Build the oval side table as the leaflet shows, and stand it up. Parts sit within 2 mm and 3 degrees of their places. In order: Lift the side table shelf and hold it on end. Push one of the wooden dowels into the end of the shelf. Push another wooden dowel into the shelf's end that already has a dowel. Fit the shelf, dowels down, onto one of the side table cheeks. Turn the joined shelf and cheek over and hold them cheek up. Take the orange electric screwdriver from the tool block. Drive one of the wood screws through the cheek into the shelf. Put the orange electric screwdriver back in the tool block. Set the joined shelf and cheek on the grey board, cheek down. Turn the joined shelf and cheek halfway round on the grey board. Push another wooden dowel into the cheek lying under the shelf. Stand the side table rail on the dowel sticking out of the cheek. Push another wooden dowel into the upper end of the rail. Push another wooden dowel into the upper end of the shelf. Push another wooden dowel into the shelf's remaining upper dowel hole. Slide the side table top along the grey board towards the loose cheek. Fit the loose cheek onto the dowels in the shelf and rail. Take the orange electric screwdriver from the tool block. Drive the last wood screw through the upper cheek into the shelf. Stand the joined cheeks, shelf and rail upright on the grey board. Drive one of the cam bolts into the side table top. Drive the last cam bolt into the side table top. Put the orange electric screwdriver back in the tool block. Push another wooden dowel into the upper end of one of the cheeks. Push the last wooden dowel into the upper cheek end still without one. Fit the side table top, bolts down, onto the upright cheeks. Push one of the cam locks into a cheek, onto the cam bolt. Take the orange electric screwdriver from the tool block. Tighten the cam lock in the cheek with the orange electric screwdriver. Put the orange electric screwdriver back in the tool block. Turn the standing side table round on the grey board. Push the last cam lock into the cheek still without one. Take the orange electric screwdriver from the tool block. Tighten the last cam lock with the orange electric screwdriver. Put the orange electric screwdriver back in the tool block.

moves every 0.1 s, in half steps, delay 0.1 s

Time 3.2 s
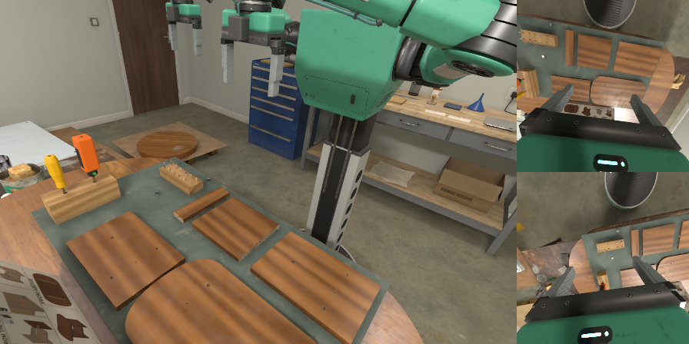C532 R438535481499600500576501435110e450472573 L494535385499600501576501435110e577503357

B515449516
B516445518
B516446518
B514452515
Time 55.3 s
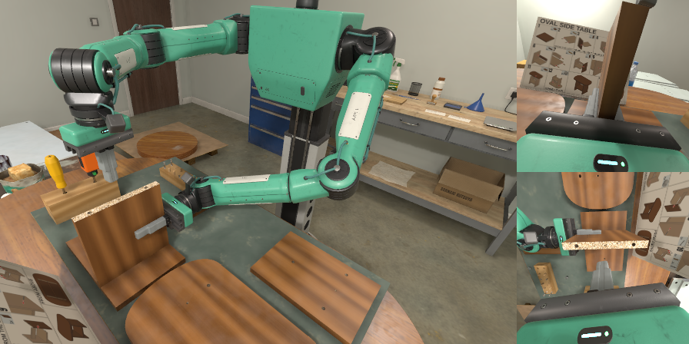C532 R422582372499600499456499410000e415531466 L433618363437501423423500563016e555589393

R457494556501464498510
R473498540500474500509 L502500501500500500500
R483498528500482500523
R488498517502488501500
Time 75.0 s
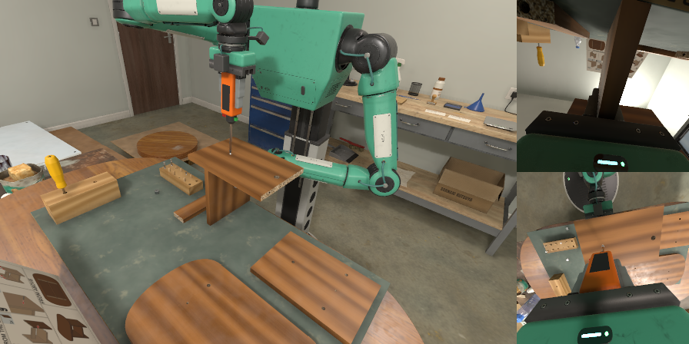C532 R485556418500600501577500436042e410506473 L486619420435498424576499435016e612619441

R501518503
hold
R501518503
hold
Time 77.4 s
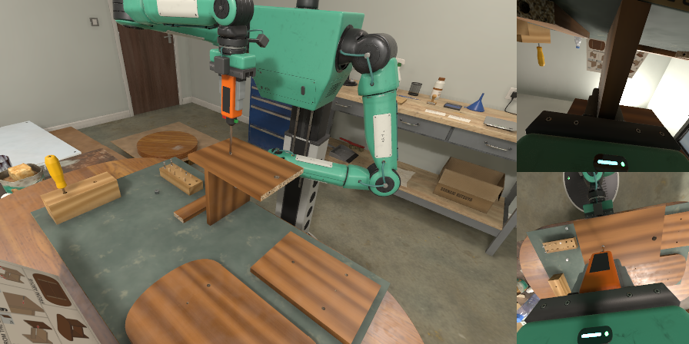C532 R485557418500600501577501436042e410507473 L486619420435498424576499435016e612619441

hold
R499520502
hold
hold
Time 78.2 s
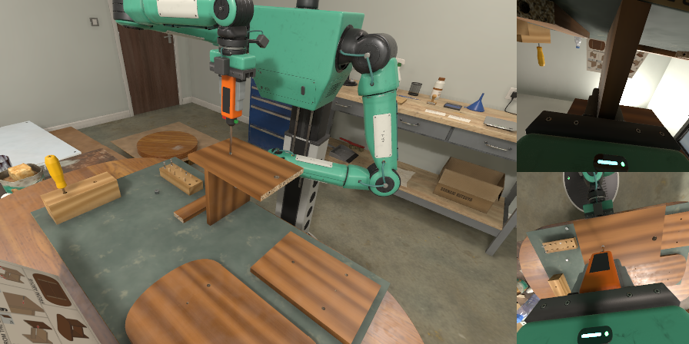C532 R485558418500600501577501436042e410507473 L486619420435498424576499435016e612619441

hold
hold
R501518503
hold
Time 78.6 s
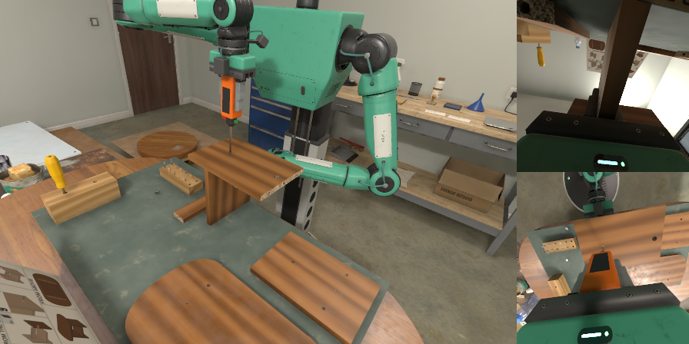C532 R485558419500600501577500436042e410507473 L486619420435498424576499435016e612619441

R501518503
hold
R499520502
hold
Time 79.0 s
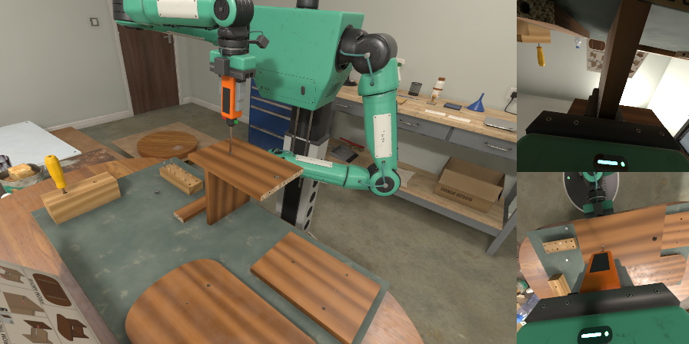C532 R485558419500600501577500436042e410507473 L486619420435498424576499435016e612619441

hold
hold
hold
R501518503
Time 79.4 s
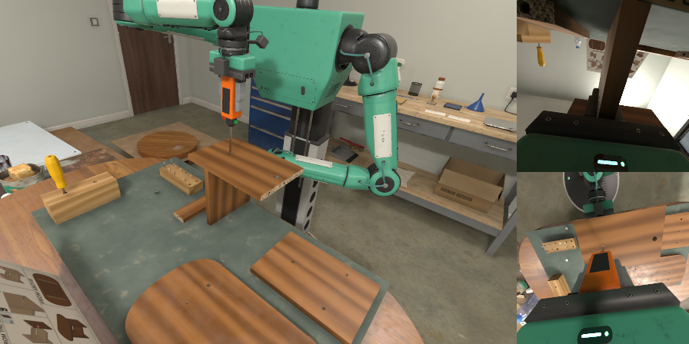C532 R485558418500600501577500436042e410508473 L486619420435498424576499435016e612619441

hold
hold
hold
hold
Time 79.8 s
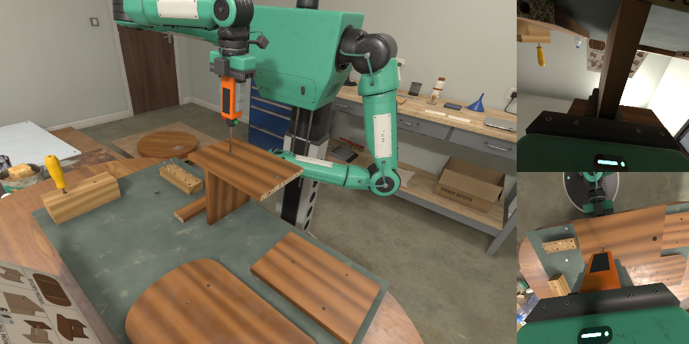C532 R485558419500600501577500436042e410507473 L486619420435498424576499435016e612619441

hold
hold
hold
R499518502
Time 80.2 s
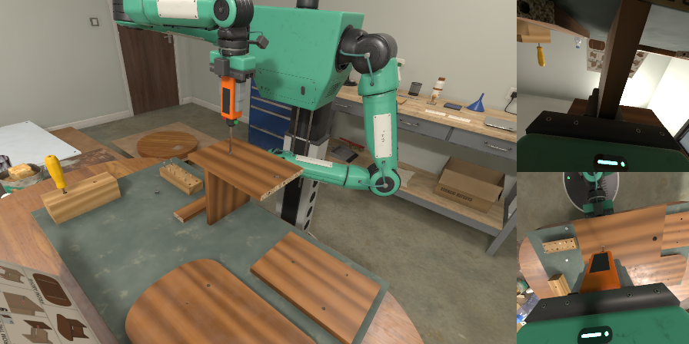C532 R485558419500600501577500436042e410507473 L486619420435498424576499435016e612619441

R499520502
hold
hold
R501518503
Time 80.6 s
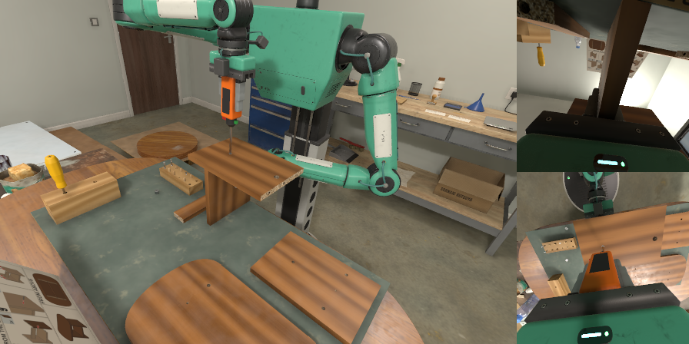C532 R485558419500600501577500436042e410508473 L486619420435498424576499435016e612619441

hold
hold
R501520503
hold
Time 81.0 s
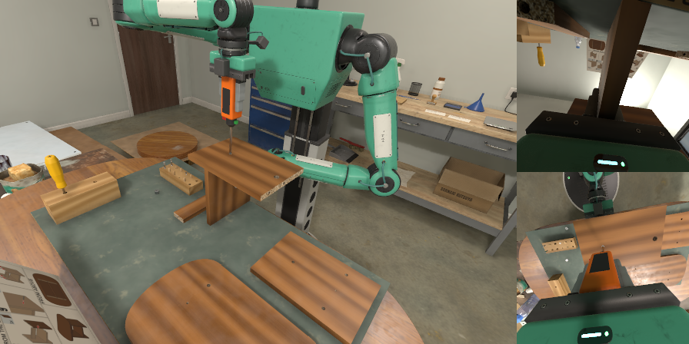C532 R485558419500600501577501436042e410508473 L486619420435498424576499435016e612619441

hold
hold
R499518502
hold
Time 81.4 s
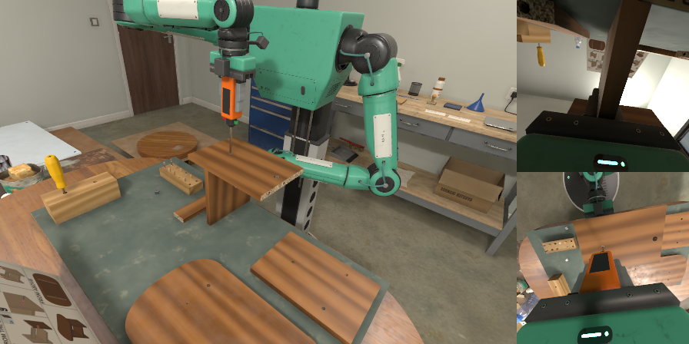C532 R485558419500600501577500436042e410508473 L486619420435498424576499435016e612619441

hold
R501518503
hold
hold
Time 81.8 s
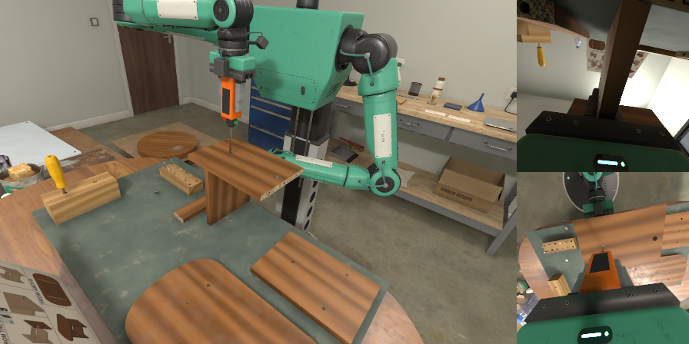C532 R485558418500600501577500436042e410508473 L486619420435498424576499435016e612619441

hold
hold
hold
hold
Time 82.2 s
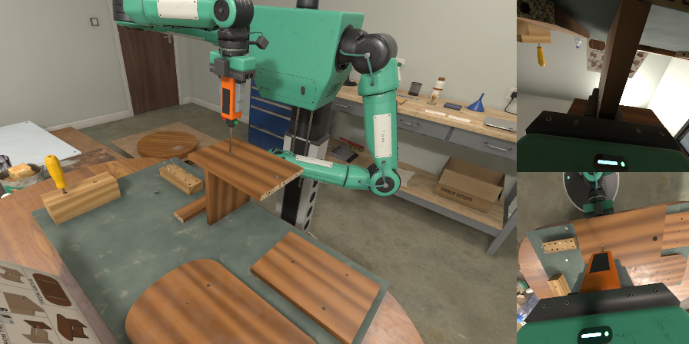C532 R485559418500600501577501436042e410508473 L486619420435498424576499435016e612619441

hold
R501520503
hold
hold
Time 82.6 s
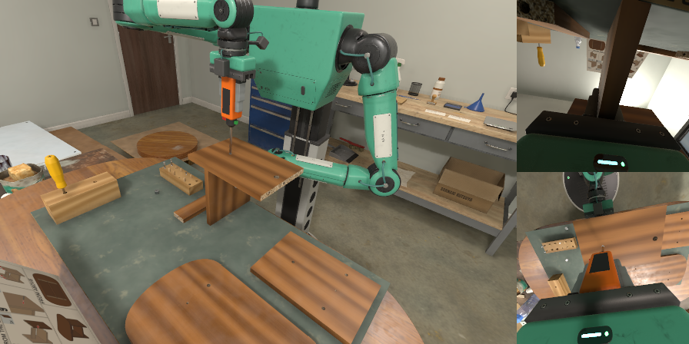C532 R485559419500600500577501436042e410508473 L486619420435498424576499435016e612619441

R501518503
hold
hold
hold
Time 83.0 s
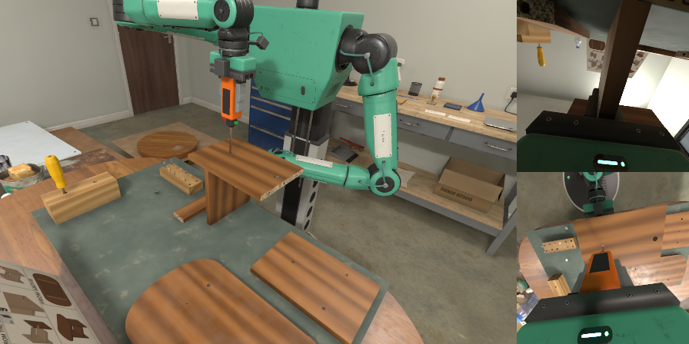C532 R485559418500600501577501436042e410508473 L486619420435498424576499435016e612619441

hold
hold
hold
hold
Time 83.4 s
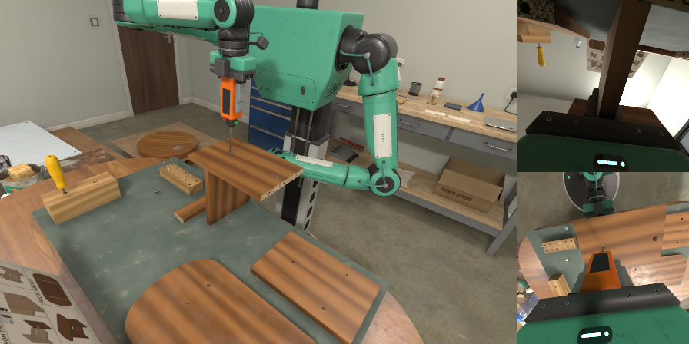C532 R485559418500600500577501436042e410508473 L486619420435498424576499435016e612619441

R501518503
R501520503
hold
hold
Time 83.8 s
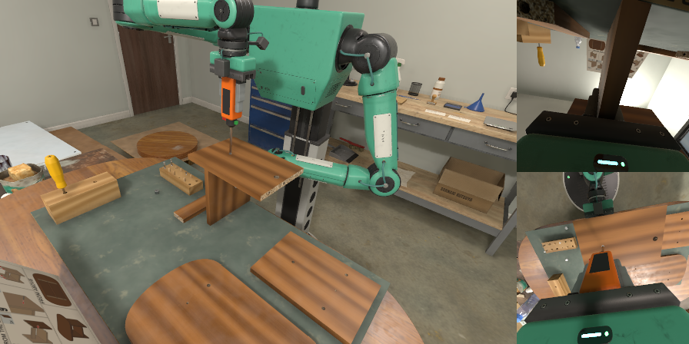C532 R485559418500600500577501436042e410508473 L486619420435498424576499435016e612619441

hold
hold
hold
hold
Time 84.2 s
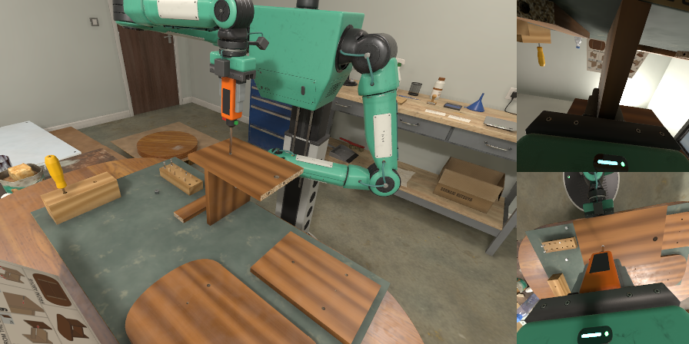C532 R485559418499600500577501437042e410508473 L486619420435498424576499435016e612619441

hold
R501518503
hold
hold
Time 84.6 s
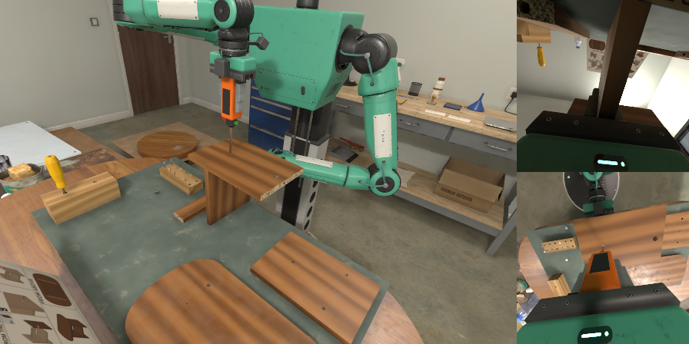C532 R485559418499600501577501436042e410508473 L486619420434498424576499435016e612619441

R501520504
hold
hold
hold
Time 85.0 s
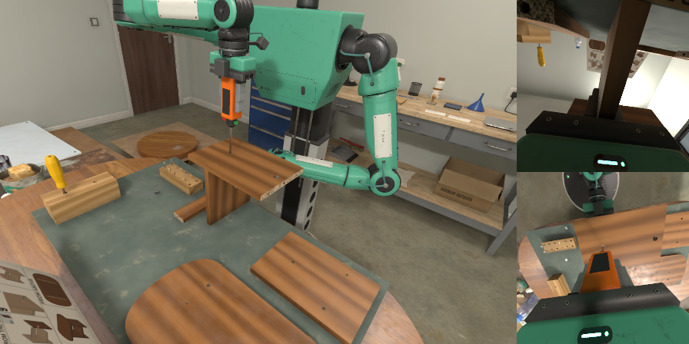C532 R485559419500600500577500436042e410508473 L486619420434498424576499434016e612619441

hold
hold
R501502503
R499482502
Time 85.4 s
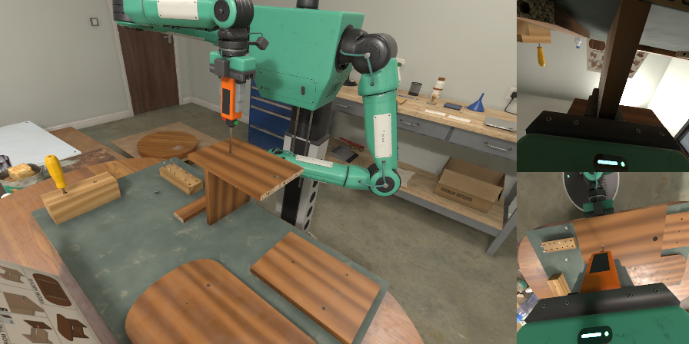C532 R485558418500600501576500435042e410508473 L486619420435498424576499435016e612619441

R497460503
R486444504
R456450507
R423466511
